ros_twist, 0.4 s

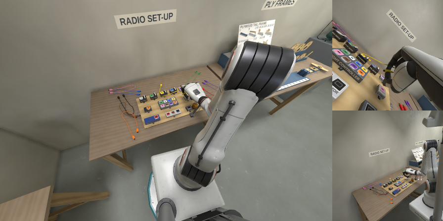R 571 -149 95, 66 3 -75, 71 28 64, 0, tips 24 55 154, 27 78 156, 9 63 90, -14 61 79, -31 59 72. Base. Camera 11 138 715, 57 -14 -81, -25 -97 0

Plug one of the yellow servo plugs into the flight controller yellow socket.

twist: {linear: {x: -0.036, y: -0.029, z: 0.002}, angular: {x: 0.36, y: 0.11, z: 0.62}}
gripper: {position: 0.000}
thumb: {thumb_x: 0.000, thumb_y: 0.000, thumb_z: 0.000}
index: {index_x: 0.000, index_y: 0.000, index_z: 0.000}
middle: {middle_x: 0.000, middle_y: 0.000, middle_z: 0.000}
ring: {ring_x: 0.000, ring_y: 0.000, ring_z: 0.000}
little: {little_x: 0.000, little_y: 0.000, little_z: 0.000}
cmd_vel: {linear: {x: 0.000, y: 0.000}, angular: {z: 0.000}}
